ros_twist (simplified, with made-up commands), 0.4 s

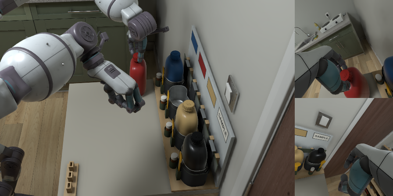R 733 -156 365, 12 -9 -99, 82 -55 15, 11, tips 24 36 133, 26 80 136, 9 54 93. L 738 321 213, 0 0 -100, 39 -92 0, 37, tips 22 -28 153, 33 -87 155, 9 -85 154. Base. Camera 816 -847 1102, -2 71 -70, 100 4 1

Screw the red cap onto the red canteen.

right_twist: {linear: {x: 0.000, y: 0.000, z: 0.000}, angular: {x: 0.00, y: 0.00, z: 0.00}}
right_gripper: {position: 0.011}
right_thumb: {thumb_x: 0.000, thumb_y: 0.000, thumb_z: 0.000}
right_index: {index_x: 0.000, index_y: 0.000, index_z: 0.000}
right_middle: {middle_x: 0.000, middle_y: 0.000, middle_z: 0.000}
left_twist: {linear: {x: 0.000, y: -0.001, z: -0.026}, angular: {x: 0.00, y: -0.01, z: -0.47}}
left_gripper: {position: 0.019}
left_thumb: {thumb_x: 0.007, thumb_y: -0.057, thumb_z: -0.023}
left_index: {index_x: -0.003, index_y: 0.030, index_z: -0.010}
left_middle: {middle_x: -0.002, middle_y: 0.030, middle_z: -0.012}
cmd_vel: {linear: {x: 0.000, y: 0.000}, angular: {z: 0.000}}
